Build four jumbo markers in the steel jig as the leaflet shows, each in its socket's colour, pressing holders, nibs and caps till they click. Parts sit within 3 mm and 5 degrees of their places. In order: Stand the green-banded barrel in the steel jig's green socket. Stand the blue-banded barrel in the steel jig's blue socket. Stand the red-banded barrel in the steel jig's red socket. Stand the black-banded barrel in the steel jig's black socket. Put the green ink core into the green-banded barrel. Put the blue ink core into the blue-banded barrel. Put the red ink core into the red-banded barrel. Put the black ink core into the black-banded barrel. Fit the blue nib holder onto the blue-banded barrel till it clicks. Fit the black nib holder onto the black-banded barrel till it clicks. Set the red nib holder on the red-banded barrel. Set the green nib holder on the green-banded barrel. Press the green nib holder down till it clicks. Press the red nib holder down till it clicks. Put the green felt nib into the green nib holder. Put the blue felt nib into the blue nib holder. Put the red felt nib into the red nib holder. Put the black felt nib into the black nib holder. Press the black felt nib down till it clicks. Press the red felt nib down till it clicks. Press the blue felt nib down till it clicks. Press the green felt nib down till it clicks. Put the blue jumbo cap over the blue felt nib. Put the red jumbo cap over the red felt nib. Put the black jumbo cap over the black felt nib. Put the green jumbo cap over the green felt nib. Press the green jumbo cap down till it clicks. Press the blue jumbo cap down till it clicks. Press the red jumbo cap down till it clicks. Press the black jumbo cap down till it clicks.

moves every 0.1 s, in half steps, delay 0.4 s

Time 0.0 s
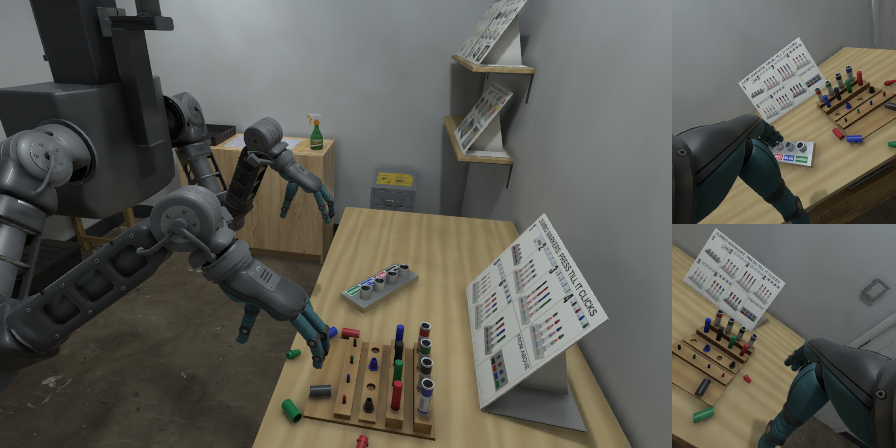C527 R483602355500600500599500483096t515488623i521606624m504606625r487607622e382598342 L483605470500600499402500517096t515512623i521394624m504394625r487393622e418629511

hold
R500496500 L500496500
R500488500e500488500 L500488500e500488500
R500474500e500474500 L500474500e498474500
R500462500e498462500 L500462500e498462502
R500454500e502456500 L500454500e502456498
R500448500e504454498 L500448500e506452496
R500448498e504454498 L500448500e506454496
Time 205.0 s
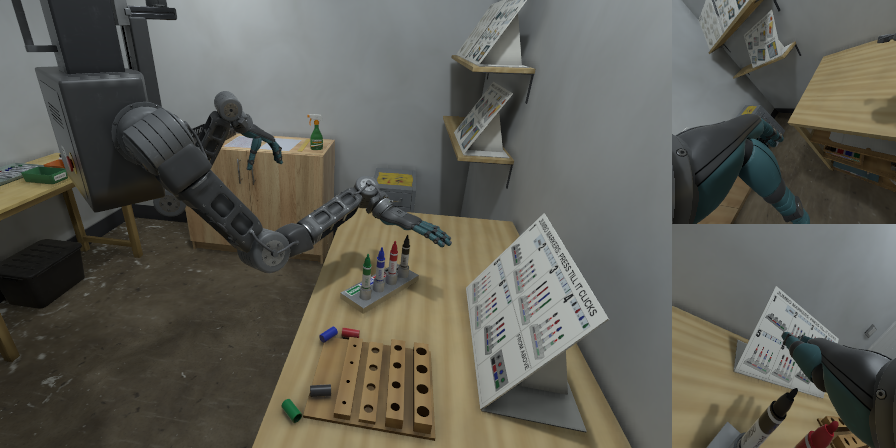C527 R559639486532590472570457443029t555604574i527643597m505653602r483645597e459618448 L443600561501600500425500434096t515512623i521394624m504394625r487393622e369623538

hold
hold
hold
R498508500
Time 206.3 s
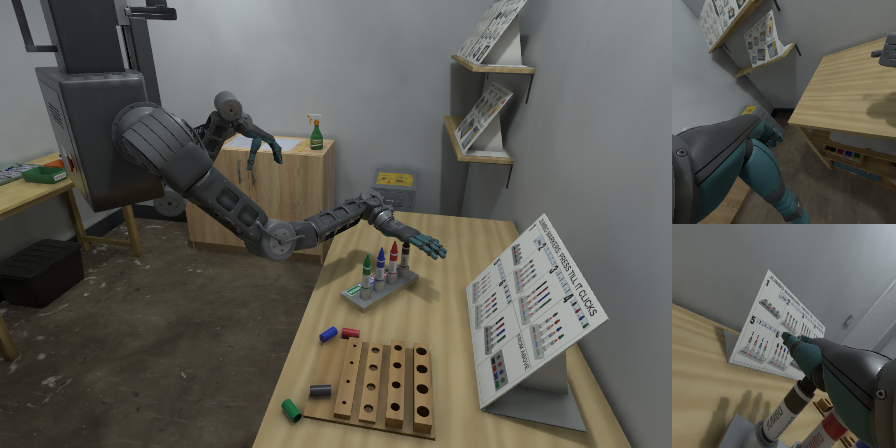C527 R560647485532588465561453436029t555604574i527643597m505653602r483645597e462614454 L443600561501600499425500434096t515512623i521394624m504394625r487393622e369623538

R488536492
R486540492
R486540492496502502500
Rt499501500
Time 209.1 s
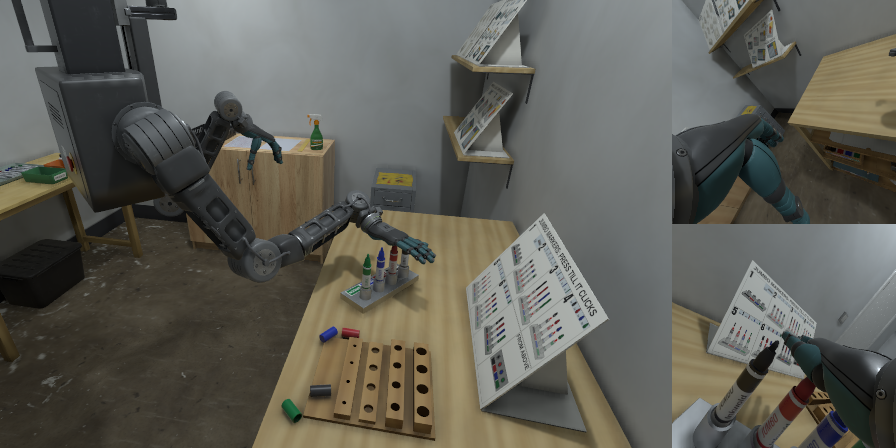C527 R550646476531588465561453436029t555604574i527643597m505653602r483645597e454622444 L443600561501600499425500434096t515512623i521394624m504394625r487393622e369623538

R494516498500500502500
R492522496
R490528496498500504500e498502492
R488532494
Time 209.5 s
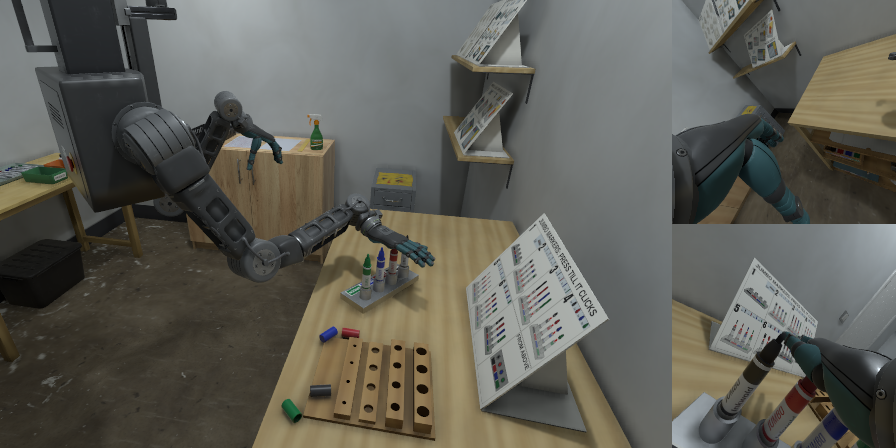C527 R550648476532588465561453436029t555604574i527643597m505653602r483645597e454622444 L443600561501600499425500434096t515512623i521394624m504394625r487393622e369623538

R488536494
R486538492
R486536492496500502500
hold
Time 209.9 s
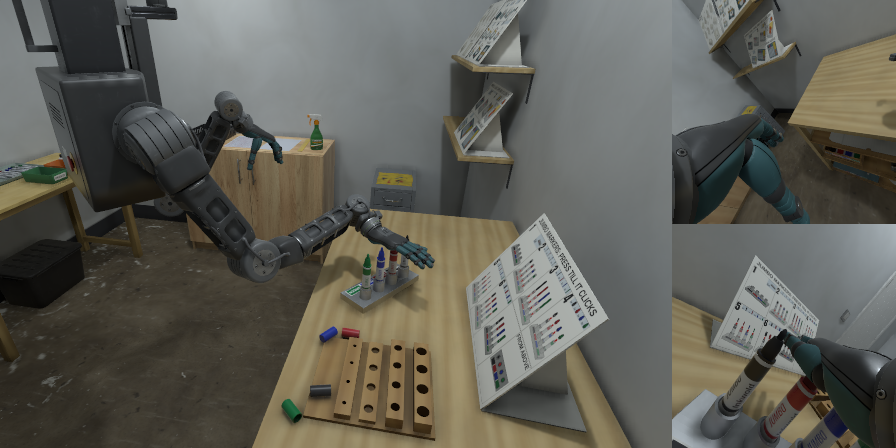C527 R549649476530589466562454436029t555604574i527643597m505653602r483645597e454622443 L443600561501600499425500434096t515512623i521394624m504394625r487393622e369623538

Rt500499501
hold
hold
R492526496
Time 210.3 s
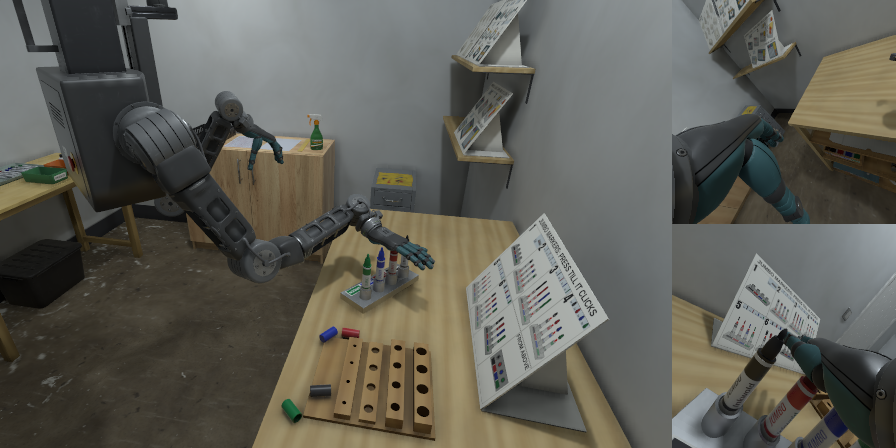C527 R549649476530590467562456435029t555604574i527643597m505653602r483645597e454622443 L443600561501600500425501434096t515512623i521394624m504394625r487393622e369623538

R494516498494500498500t501500500
R498506498496500496500
R500494498t499501499
R498472494496500496500t499501499
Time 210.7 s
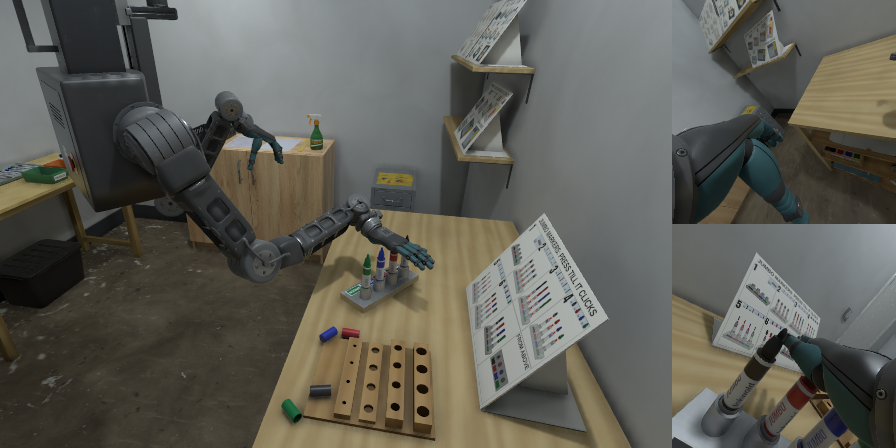C527 R549649476529590467562456435030t555603575i527643597m505653602r483645597e454622443 L443600561501600500425501434096t515512623i521394624m504394625r487393622e369623538

R490452488
R470454471
R451472455
R453504457
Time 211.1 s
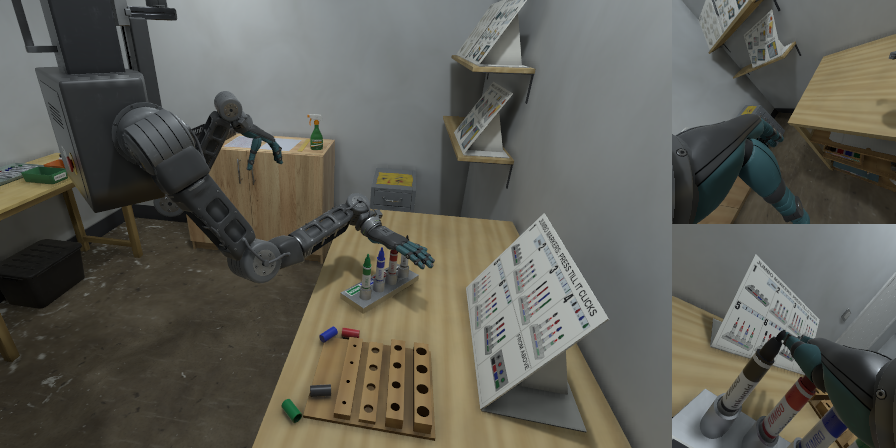C527 R549648476530589466562455435029t556604575i527643597m505653602r483645597e454622443 L443600561501600499425500434096t515512623i521394624m504394625r487393622e369624538

R468528471
R488532490
R498526498
R500520500
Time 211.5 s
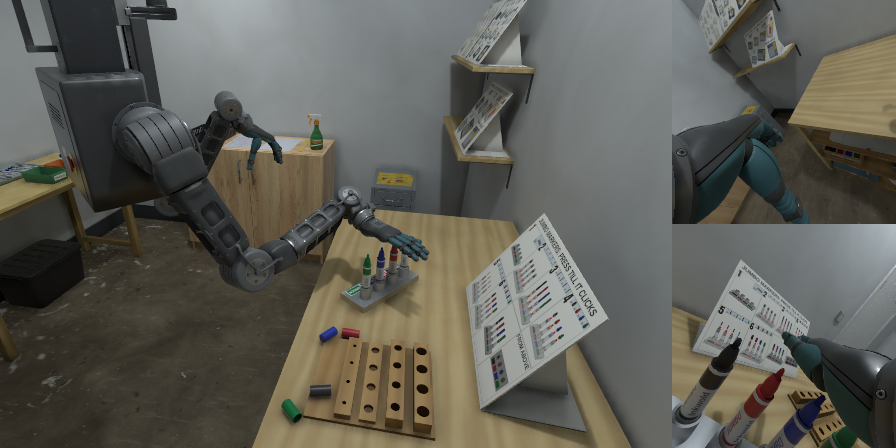C527 R542640469531589466561454436029t556604574i527643597m505653602r483645597e451624437 L443600561501600499425500434096t515512623i521394624m504394625r487393622e369623538

R498518500
R498514500e502500496
R498512500
R498512498
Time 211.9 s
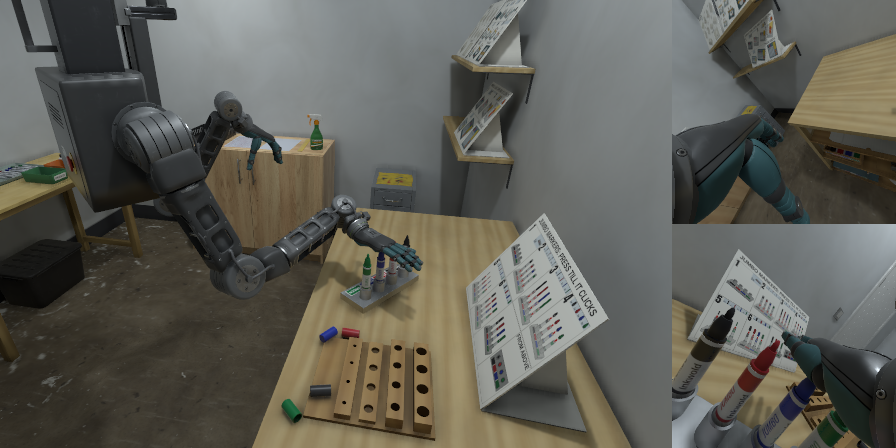C527 R540646467531589465561454436029t556604574i527643597m505653602r483645597e446626433 L443600561501600499425500434096t515512623i521394624m504394625r487393622e369623538

R496516498500500502500
R492522498
R490528498498500504500
R488532496
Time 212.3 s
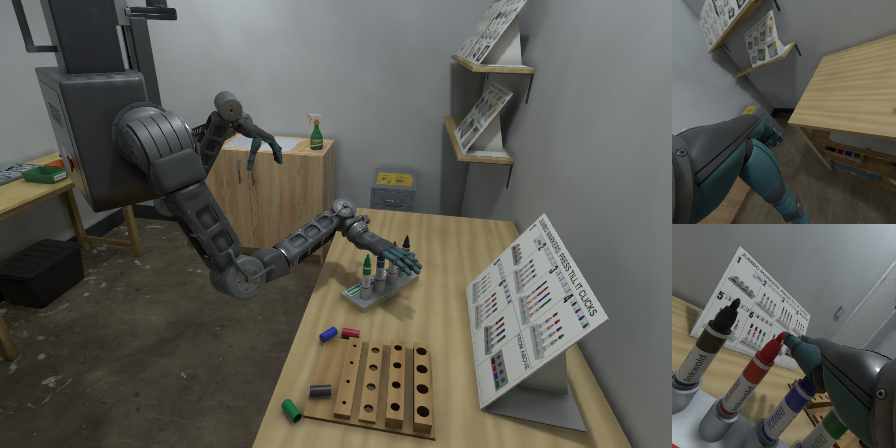C527 R540648467531589466561454436029t556604574i527643597m505653602r483645597e447626433 L443600561501600499425500434096t515512623i521394624m504394625r487393622e369623538

R488534496
R488536496496500502500
hold
R488534494
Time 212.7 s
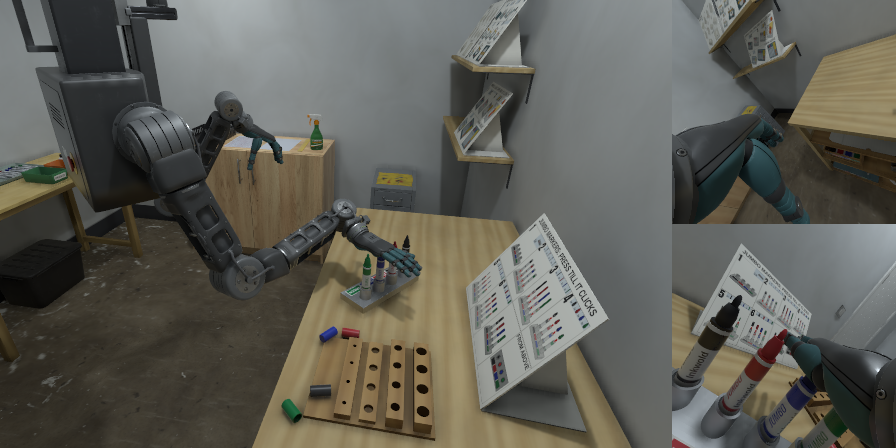C527 R539649467530589466562455435029t556604574i527643597m505653602r483645597e446626433 L443600561501600499425500434096t515512623i521394624m504394625r487393622e369623538

Rt500500501
hold
hold
Rt499500500
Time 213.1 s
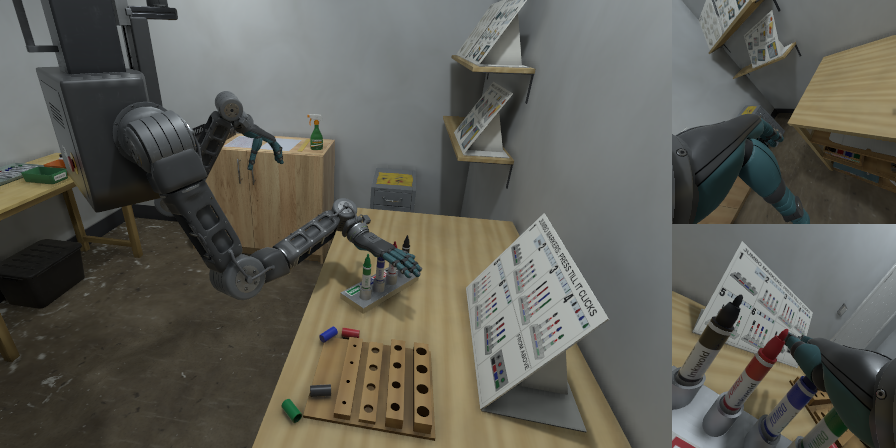C527 R539649467529590467562456435029t556604574i527643597m505653602r483645597e446626433 L443600561501600499425501434096t515512623i521394624m504394625r487393622e369623538

Rt498501500
R490526496t499501500
R494518496494500498500
R498508496496500496500
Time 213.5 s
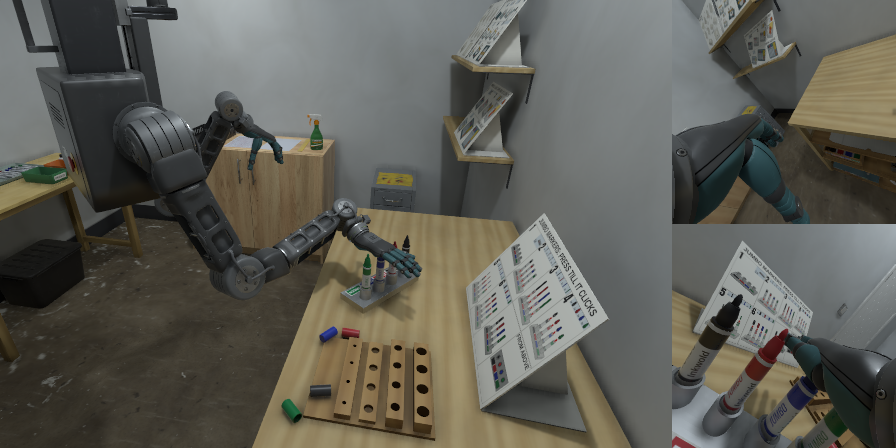C527 R539649467529590467562457435030t557603575i527643597m505653602r483645597e446627433 L443600561501600500425501434096t515512623i521394624m504394625r487393622e369624538

R500498498496500494500t499500500
R498480496t498500500
R494458492t499500500
R476452476e480506482
R455464459t501500500e452514471
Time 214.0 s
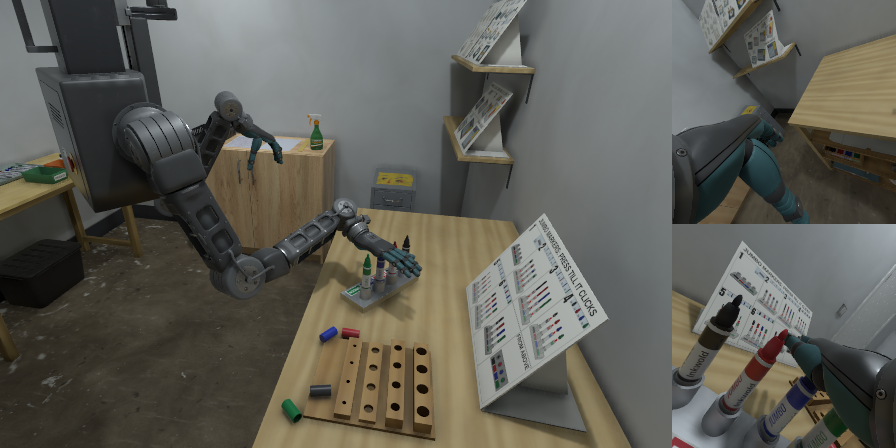C527 R539649467529590467562456435030t556604575i527643597m505653602r483645597e446626433 L443600561501600499425500434096t515512623i521394624m504394625r487393622e369624538

R451494457e449514467
R465522467
R484532484
R496528496
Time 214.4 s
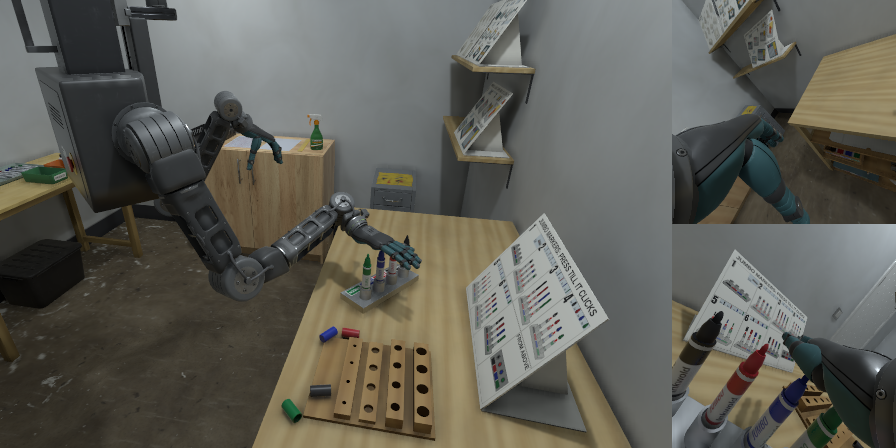C527 R538642465531589466561454436029t555604575i527643597m505653602r483645597e445627431 L443600561501600499425500434096t515512623i521394624m504394625r487393622e369623538

R498522500
R498518500
R500514500
R500510500
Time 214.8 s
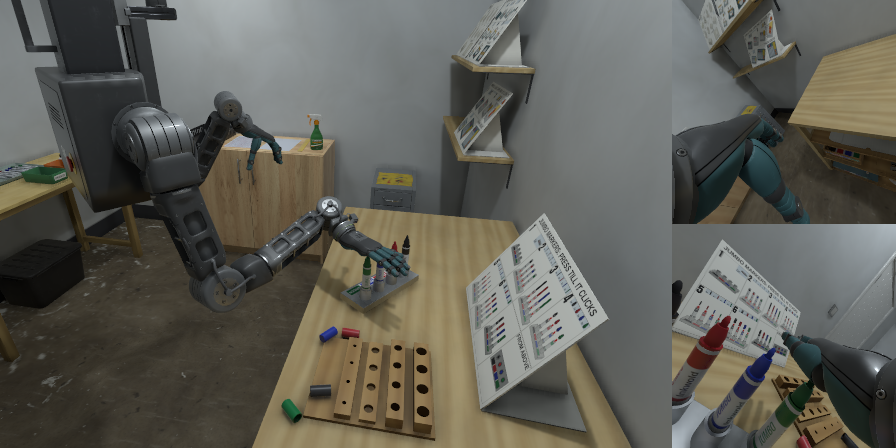C527 R530644458531589466561454436029t555604575i527643597m505653602r483645597e437629425 L443600561501600499425500434096t515512623i521394624m504394625r487393622e369623538

R498510500
R496516498500500502500
R494520498
R492524498
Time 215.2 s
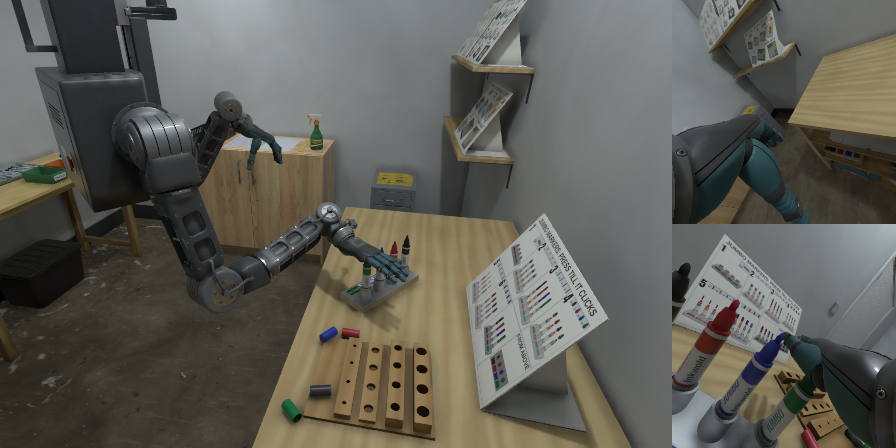C527 R530648458531589465561454436029t555604575i527643597m505653602r483645597e435629425 L443600561501600499425500434096t515512623i521394624m504394625r487393622e369623538

R490530498498500504500
R488534498
R488534498
hold
